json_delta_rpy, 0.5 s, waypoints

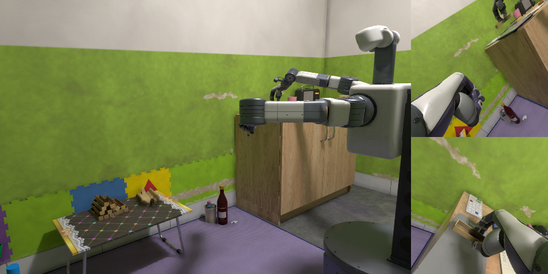R 798 -293 813, 17 -4 -98, 96 -22 18, 18, tips 15 29 125, 24 62 126, 6 62 126, -10 41 61, -21 40 55. L 629 143 682, 41 -23 -88, -77 43 -47, 0, tips 21 -44 80, 17 -48 124, 6 -43 75, -10 -40 66, -22 -39 60. Base. Camera -415 1259 966, 77 -61 -19, -62 -78 -3

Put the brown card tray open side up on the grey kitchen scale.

{"right": {"position": {"x": 9.6, "y": -13.3, "z": -48.6}, "rotation": {"roll": 0.0, "pitch": -0.1, "yaw": -0.4}, "grip": 0.04, "thumb": {"thumb_x": 0.3, "thumb_y": 5.9, "thumb_z": -1.2}, "index": {"index_x": -1.1, "index_y": -3.1, "index_z": -0.5}, "middle": {"middle_x": -0.2, "middle_y": -2.5, "middle_z": -0.8}, "ring": {"ring_x": -0.1, "ring_y": -0.2, "ring_z": 0.0}, "little": {"little_x": 0.3, "little_y": 0.0, "little_z": 0.0}}, "left": {"thumb": {"thumb_x": 0.1, "thumb_y": 0.3, "thumb_z": 0.5}, "index": {"index_x": -0.5, "index_y": -0.2, "index_z": 0.3}, "middle": {"middle_x": 0.0, "middle_y": -0.3, "middle_z": 0.2}, "ring": {"ring_x": -0.2, "ring_y": 0.6, "ring_z": 0.6}, "little": {"little_x": 0.1, "little_y": 0.0, "little_z": 0.3}}}
